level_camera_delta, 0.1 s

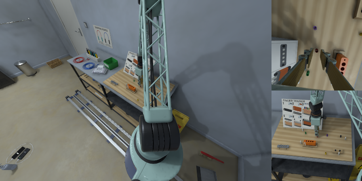R 60 780 801, 0 100 0, -61 0 -79, 30. Base. Camera 860, 0 75 66, 100 0 0

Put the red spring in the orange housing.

R499515500500500500500
